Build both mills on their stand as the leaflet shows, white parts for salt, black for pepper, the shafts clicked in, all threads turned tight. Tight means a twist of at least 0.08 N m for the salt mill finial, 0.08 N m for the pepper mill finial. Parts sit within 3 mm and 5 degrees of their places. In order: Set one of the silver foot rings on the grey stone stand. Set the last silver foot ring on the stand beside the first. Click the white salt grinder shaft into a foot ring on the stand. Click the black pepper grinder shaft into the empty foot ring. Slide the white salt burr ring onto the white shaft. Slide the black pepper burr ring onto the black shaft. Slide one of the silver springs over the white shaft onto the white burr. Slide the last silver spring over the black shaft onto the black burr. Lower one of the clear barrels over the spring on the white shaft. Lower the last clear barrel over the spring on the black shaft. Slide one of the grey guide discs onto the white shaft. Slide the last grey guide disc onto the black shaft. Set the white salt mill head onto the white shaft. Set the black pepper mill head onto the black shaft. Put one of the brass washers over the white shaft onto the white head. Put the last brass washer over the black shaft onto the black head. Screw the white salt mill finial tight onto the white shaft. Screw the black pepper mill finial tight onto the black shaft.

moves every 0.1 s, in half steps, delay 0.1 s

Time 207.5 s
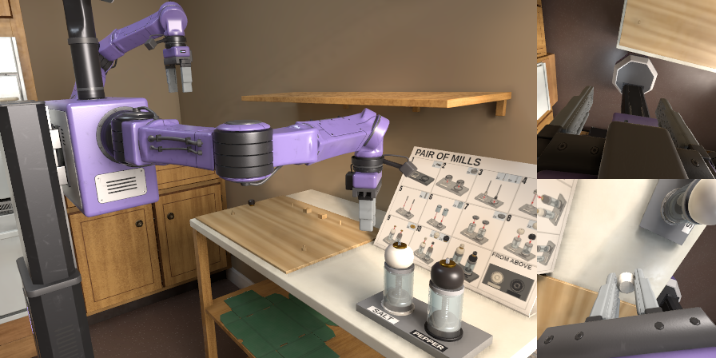C514 R553580454501600501460501408024e486526404 L430507574500600500559500419094e356476605

R522442393497506500500
R521450390497506500500
R522468393
R520488402500504500500
R515510430500504500500
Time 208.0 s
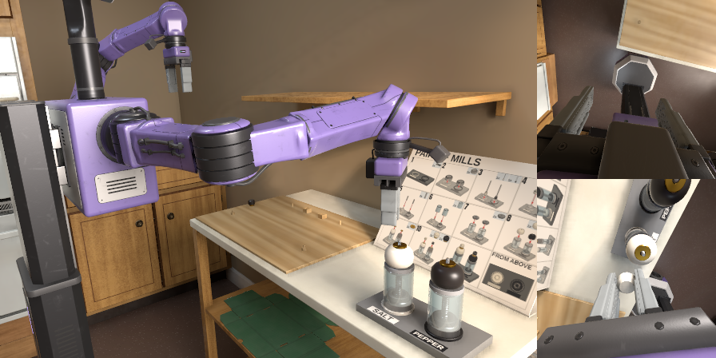C514 R557572432500600500457500410024e481525398 L430507574500600500559500419094e356476605

R509520460
R504518483
hold
hold
hold
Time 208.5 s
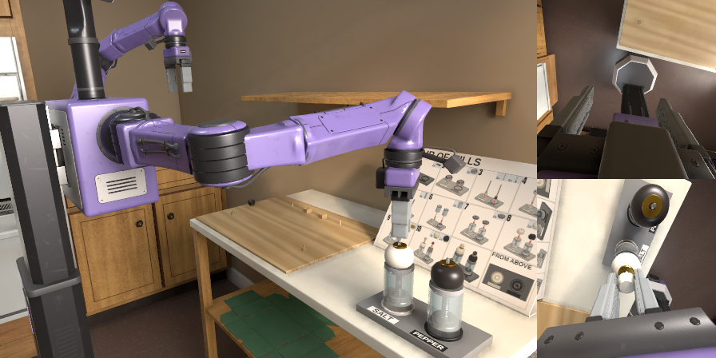C514 R559575427500600500456500410024e480526398 L430507574500600500559500419094e356476605

hold
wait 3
R500502500
R500504500
hold
hold
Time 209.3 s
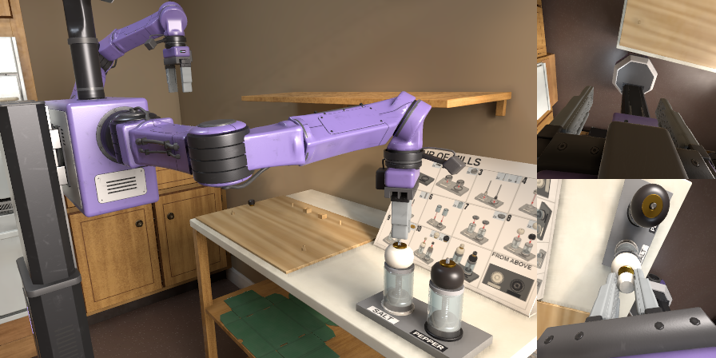C514 R559575427500600500455500410024e480526398 L430507574500600500559500419094e356476605

hold
R499502502
hold
R498504499
hold
hold
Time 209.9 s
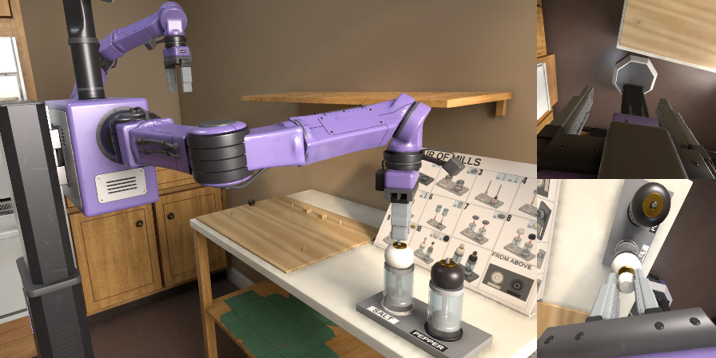C514 R558576427500600500456500410024e480526397 L430507574500600500559500419094e356476605

hold
R500500500
R500502500
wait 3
R499502502
R499504502
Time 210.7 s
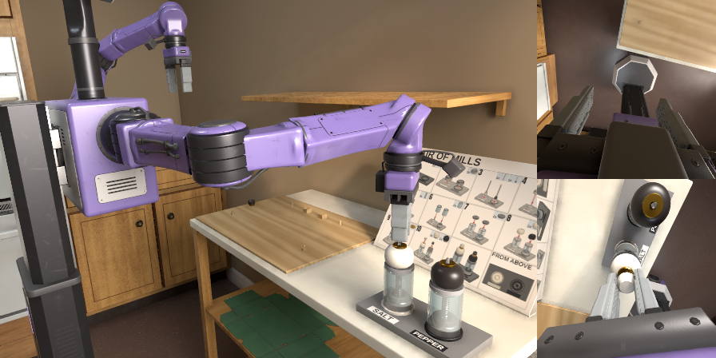C514 R558576427500600500456500410024e480526397 L430507574500600500559500419094e356476605

hold
hold
R500500500
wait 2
R500502500
R500504500
hold
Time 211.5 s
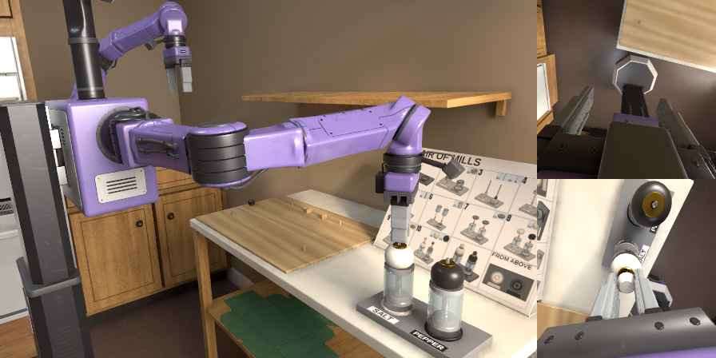C514 R558577427500600500456500410024e480526397 L430507574500600500559500419094e356476605

hold
hold
R500500500500544500500
R500500500500588500500
R500500500500618500500
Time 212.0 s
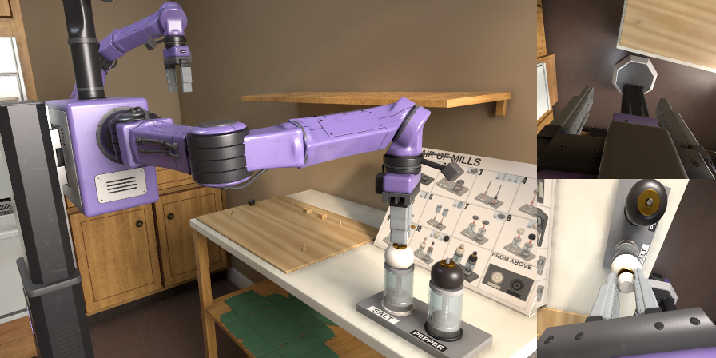C514 R558577427500600500428500431024e480526397 L430507574500600500559500419094e356476605

R500500500500622500500
R500500500500624500500
R500500500500624500500
R500502500500624500500
R499502502500622500500
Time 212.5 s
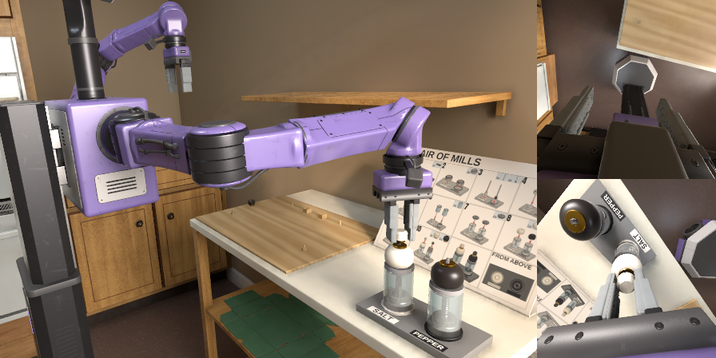C514 R558577427500600500401500512024e480526397 L430507574500600500559500419094e356476605

R499502502502624501500
R500502500502624501500
R500500500500624500500
R500500500499622502500
R501498498500624500500
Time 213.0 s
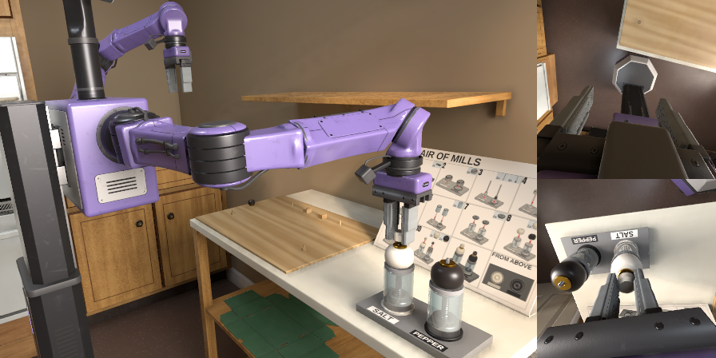C514 R558578427500600500464500593024e480526397 L430507574500600500559500419094e356476605

R501498498500624500500
R501498498500624500500
R501498498500624500500
R501498498500624500500
R501498498500624500500
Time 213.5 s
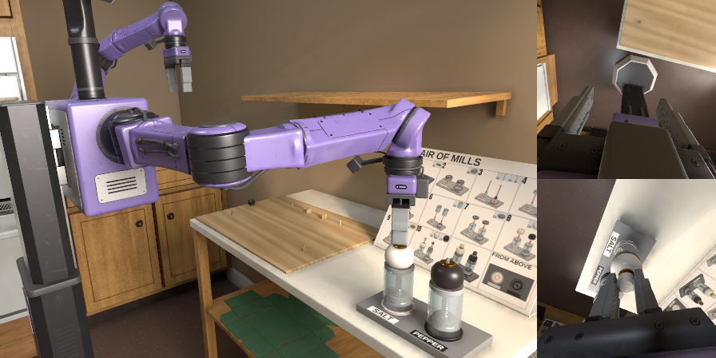C514 R558578427500600500551500586024e480526397 L430507574500600500559500419094e356476605

R501498498500624500500
R501498498500624500500
R501498498500624500500
R501500498500616500500
R501500498500580500500
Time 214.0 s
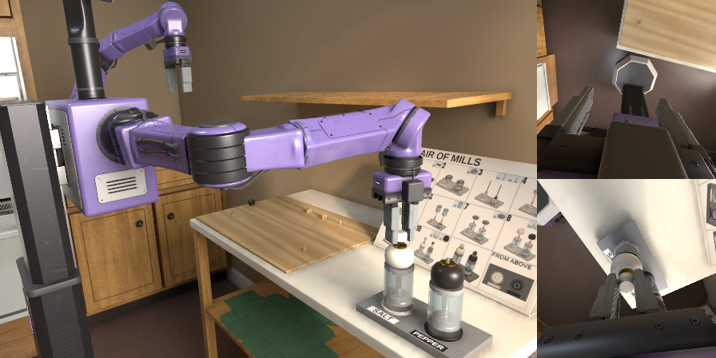C514 R558578427500600500600500506024e480526397 L430507574500600500559500419094e356476605

R501500498500538500500
hold
hold
R501498498500500500500
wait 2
R501494498
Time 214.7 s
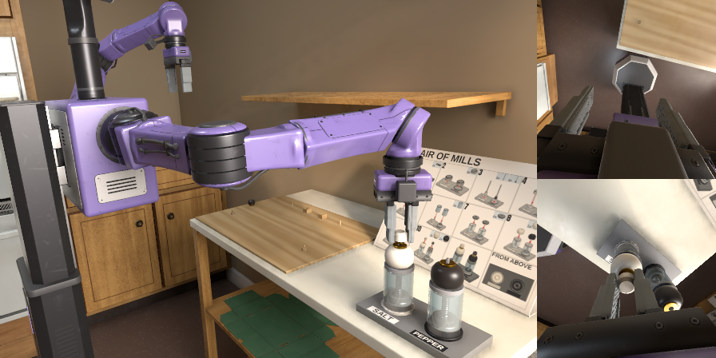C514 R558578427500600500599500489024e480526397 L430507574500600500559500419094e356476605

R501490498
hold
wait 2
R500492500498500499510
hold
hold
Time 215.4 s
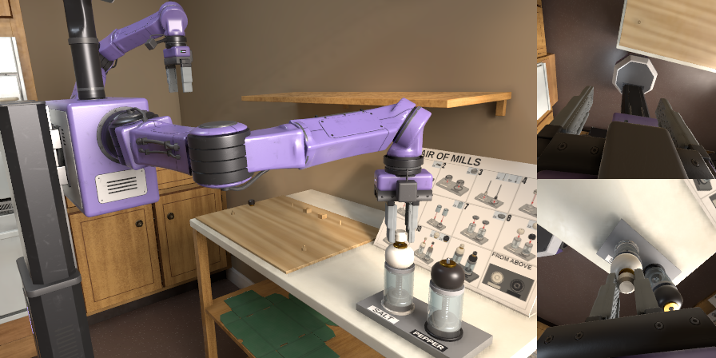C514 R558577427500600500599500488034e480526398 L430507574500600500559500419094e356476605

R500498500500498500500
R500500500500492500500
R500502500500456500500
R500502500500414500500
R500502500500384500500
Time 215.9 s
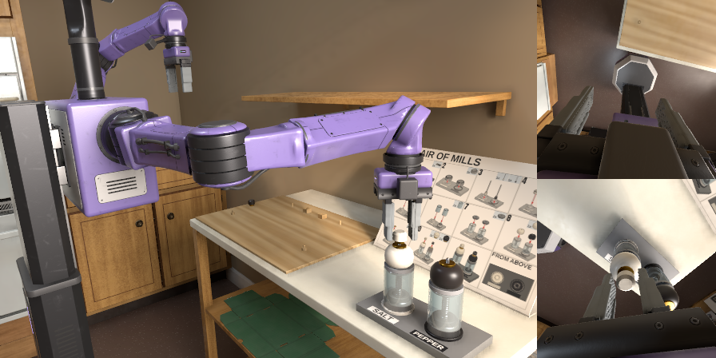C514 R558577427500600500600500504034e480526398 L430507574500600500559500419094e356476605

R499504502500376500500
R497504500500376500500
R498504499500376500500
R500502500500376500500
R500502500500376500500
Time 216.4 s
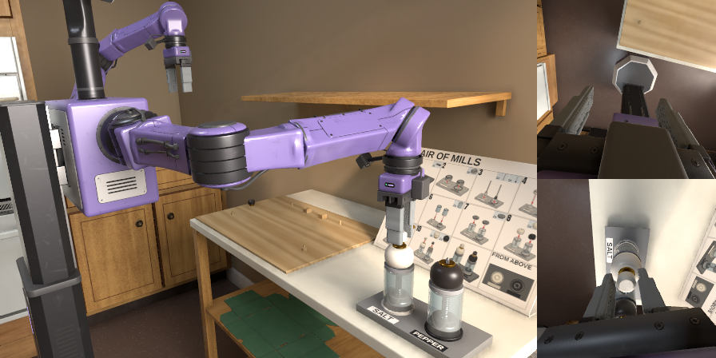C514 R558578427500600500552500585034e480526397 L430507574500600500559500419094e356476605

R499500502500376500500
R500500500500374500500
R500500500500374500500
R500500500500376500500
R500498500500376500500
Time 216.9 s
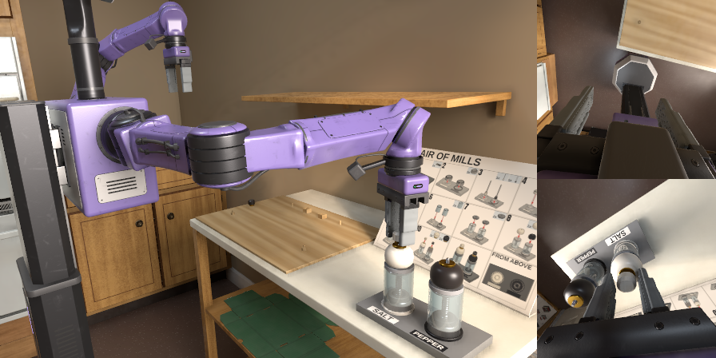C514 R558578427500600500456500590034e480526398 L430507574500600500559500419094e356476605

R500498500498376499500
R500500500498376499500
R500500500500376500500
R500500500500376500500
R500500500500376500500
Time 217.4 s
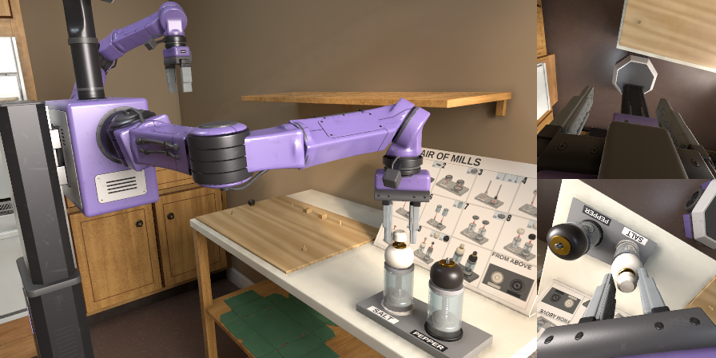C514 R558578427500600500401500512034e480526398 L430507574500600500559500419094e356476605

R500500500500376500500
R500500500500374500500
R499498502500374500500
R500500500501376498500
R498500499501376498500
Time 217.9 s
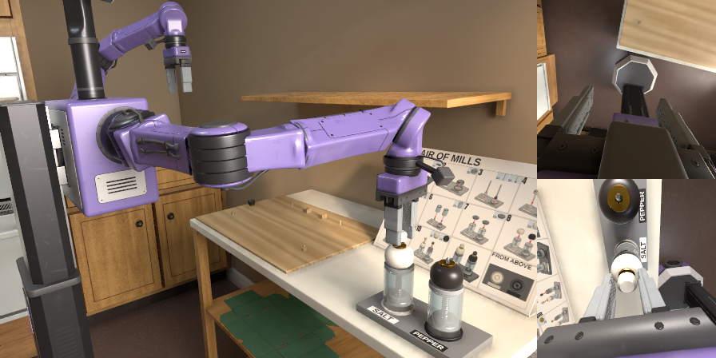C514 R558578427500600500436500423034e480526398 L430507574500600500559500419094e356476605

R498500499500376500500
R500498500500376500500
R500498503500376500500
R500500500500376500500
R500500500500382500500
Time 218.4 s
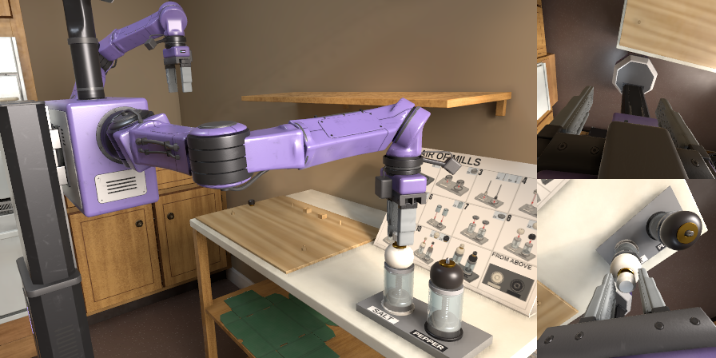C514 R558578427500600500530500405034e480526398 L430507574500600500559500419094e356476605

R500500500500420500500
R500500500501462498500
hold
hold
R499498502500500500500
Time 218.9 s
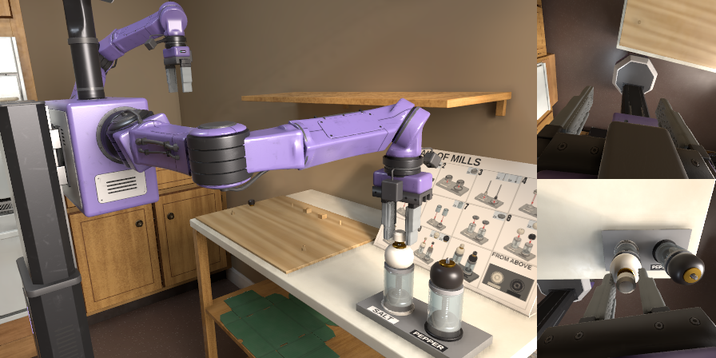C514 R558578427500600500569500428034e480527397 L430507574500600500559500419094e356476605

R499498502500508500484
R500500500500544500500
R500500500500586500500
R500500500500614500500
R500500500500622500500
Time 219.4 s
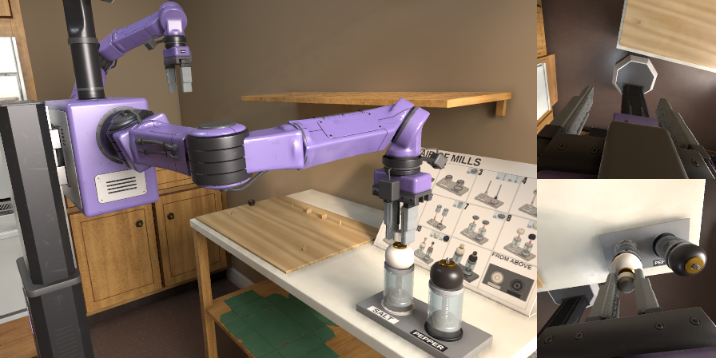C514 R558578427501600500540500409025e480527397 L430507574500600500559500419094e356476605

R500500500500624500500
R500500500500626500500
R500500500502626501500
R500500500502624501500
R500500500500624500500
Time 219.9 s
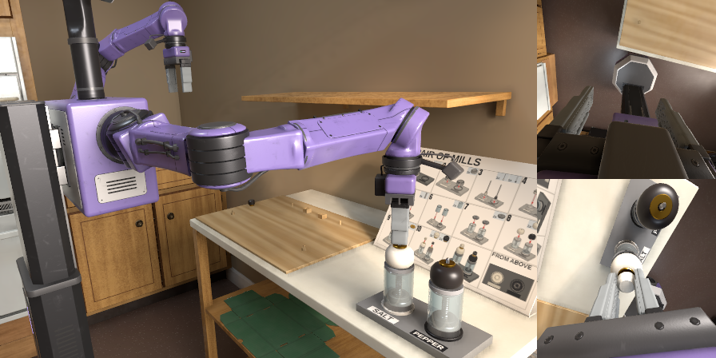C514 R558578427500600500437500422025e480527397 L430507574500600500559500419094e356476605

R500500500500624500500
R500500500500624500500
R500500500500624500500
R500500500500626500500
R500500500500626500500
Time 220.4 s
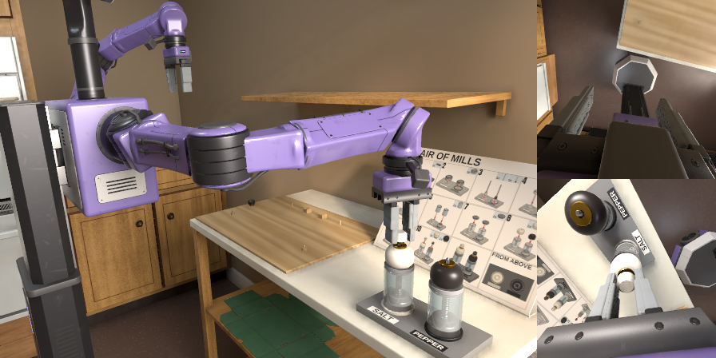C514 R558578427500600500400500500025e480527397 L430507574500600500559500419094e356476605

R500500500500624500500
R500500500500624500500
R500500500500624500500
R500500500500624500500
R500500500500624500500
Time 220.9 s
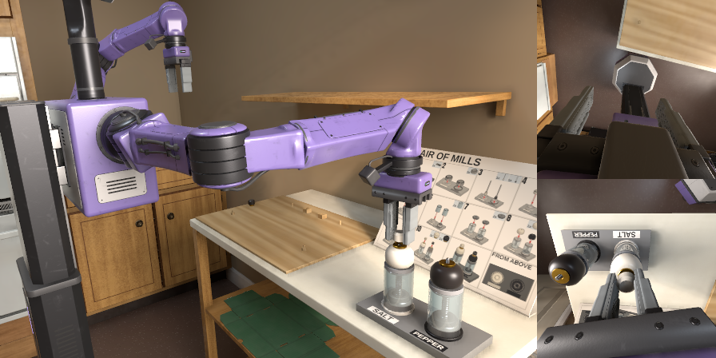C514 R558578427500600500454500589025e480527398 L430507574500600500559500419094e356476605

R500500500500626500500
R500500500500626500500
R500500500500624500500
R500500500500624500500
R500500500500624500500
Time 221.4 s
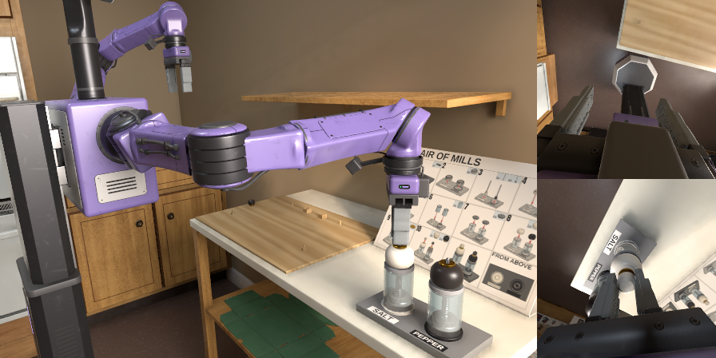C514 R558578427500600500541500591025e480527398 L430507574500600500559500419094e356476605

R500500500500626500500
R500500500500624500500
R500500500500624500500
R500500500500618500500
R500500500500582500500
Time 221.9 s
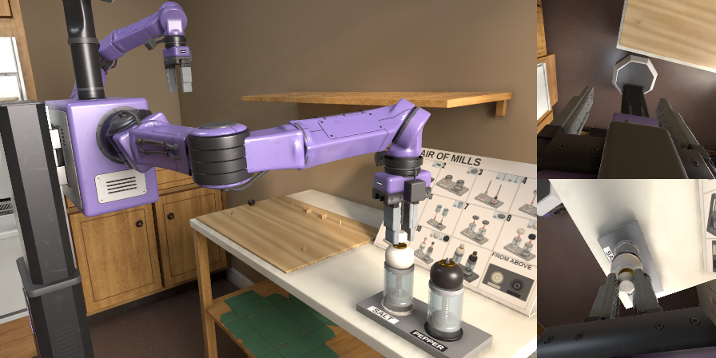C514 R558578427500600500599500515025e480527398 L430507574500600500559500419094e356476605

hold
hold
hold
hold
R500500500500456500510
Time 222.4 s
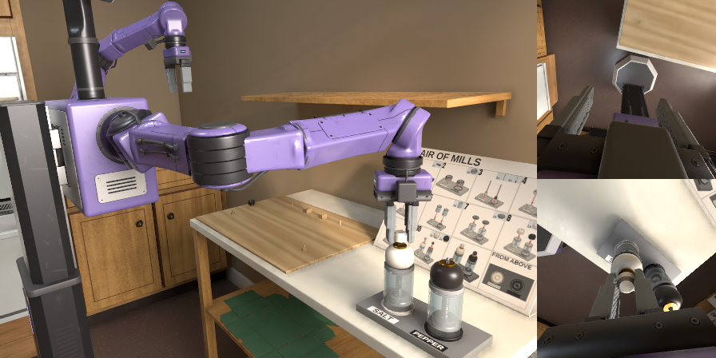C514 R558578427500600500599500489025e480527397 L430507574500600500559500419094e356476605

R500500500500412500500
R500500500500382500500
R500500500500376500500
R500498500500376500500
R500498500500376500500
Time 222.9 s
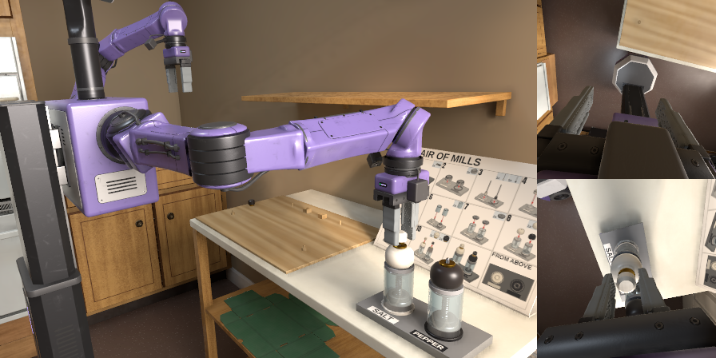C514 R558578427500600500575500566035e480527398 L430507574500600500559500419094e356476605

R500500500500376500500
R500500500500374500500
R500500500500374500500
R500500500500376500500
R499500502500376500500
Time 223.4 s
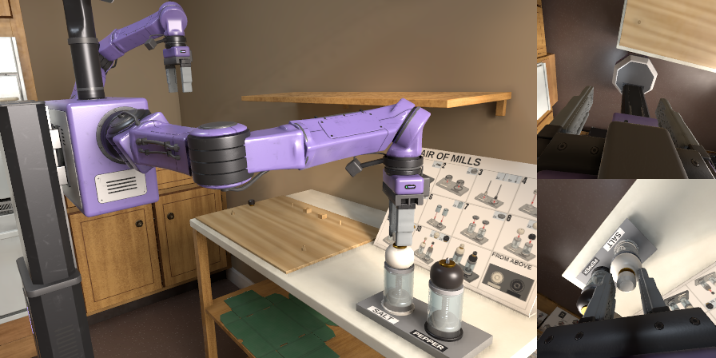C514 R558578427500600500485500599035e480527398 L430507574500600500559500419094e356476605

R500500500500376500500
R500500500500376500500
R500500500500376500500
R500498500500376500500
R500498500500374500500
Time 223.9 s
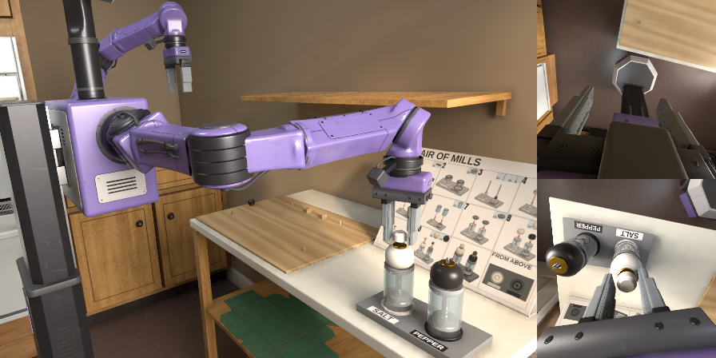C514 R558578427500600500405500532035e480527398 L430507574500600500559500419094e356476605

R500500500500374500500
R500500500500376500500
R500500500501376498500
R500500500501376498500
R500500500501376498500
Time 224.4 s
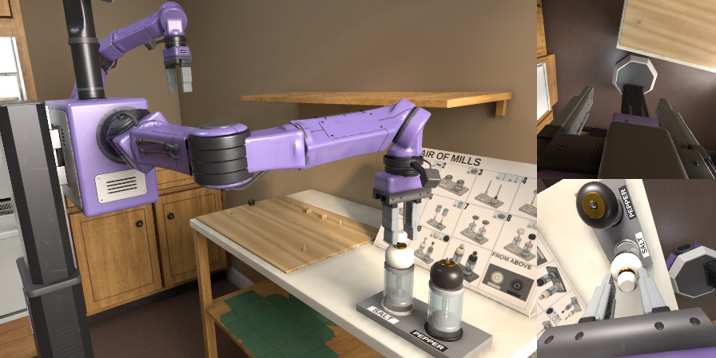C514 R558578427500600500416500445035e480527398 L430507574500600500559500419094e356476605

R499500502498376499500
R499500502498376499500
R500500500500376500500
R500498500500376500500
R500498500500374500500
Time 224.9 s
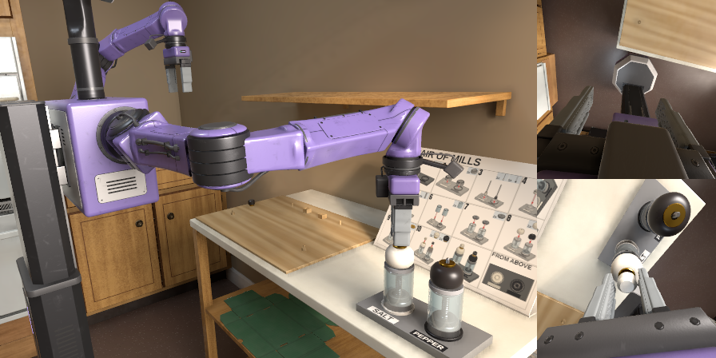C514 R558578427500600500500500400035e480527398 L430507574500600500559500419094e356476605

R500500500500374500500
R500500500500382500500
R500500500500420500500
hold
hold
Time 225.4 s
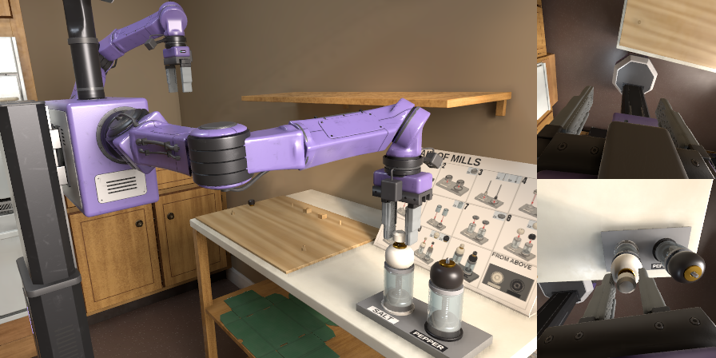C514 R558578427500600500569500427035e480527398 L430507574500600500559500419094e356476605

hold
R500500500500544500484
R499500502500588500500
R500500500500618500500
R500500500500624500500
